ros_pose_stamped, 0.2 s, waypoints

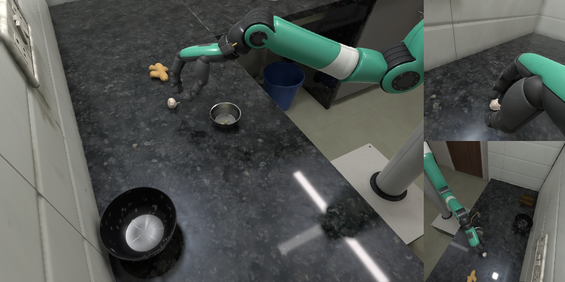R 687 -338 86, 44 9 -89, 44 -89 13, 26, tips 21 35 154, 29 81 154, 6 81 155. Camera 874 255 615, -26 -58 -77, -90 44 -2
pose: {position: {x: 0.6869, y: -0.3382, z: 0.0855}, orientation: {x: 0.944, y: 0.235, z: 0.232, w: 0.010}}
gripper: {position: 0.0260}
thumb: {thumb_x: 0.0211, thumb_y: 0.0347, thumb_z: 0.1535}
index: {index_x: 0.0295, index_y: 0.0811, index_z: 0.1544}
middle: {middle_x: 0.0057, middle_y: 0.0811, middle_z: 0.1547}

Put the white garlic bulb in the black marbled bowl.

pose: {position: {x: 0.6695, y: -0.3774, z: 0.0784}, orientation: {x: 0.953, y: 0.187, z: 0.236, w: -0.007}}
gripper: {position: 0.0261}
thumb: {thumb_x: 0.0213, thumb_y: 0.0342, thumb_z: 0.1537}
